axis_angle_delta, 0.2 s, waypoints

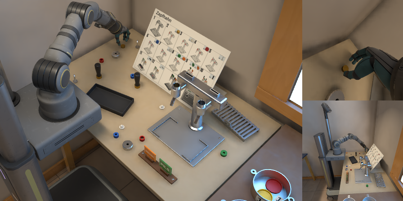R 597 276 38, 0 -1 -100, 99 16 0, 34, tips 13 16 105, 20 63 105, 5 62 106. Base. Camera -339 -879 1198, 48 48 -73, 72 -70 1

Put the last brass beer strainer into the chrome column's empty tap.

position: 0.1 0.0 -0.5; rotation: 0.73 -0.62 -0.29 0.4; gripper: 3.3; thumb: 0.0 0.0 0.0
base: 0.0 0.0 0.0
